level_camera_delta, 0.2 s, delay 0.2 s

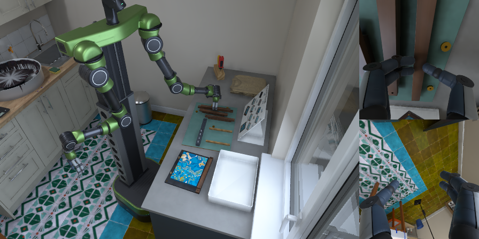R -662 1246 948, 17 94 -30, 75 -32 -58, 84, tips 0 -51 146, 12 50 147, -12 50 147. L 256 1408 1692, 0 100 0, 25 0 97, 14, tips 0 15 129, 12 -16 131, -12 -16 131. Base. Camera 1443, -2 67 74, 100 3 0

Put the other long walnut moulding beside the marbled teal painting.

R500500500500500500501t500500500i500500500m500500500 L500470500500500500486t500493496i500505497m500505497 B500500500
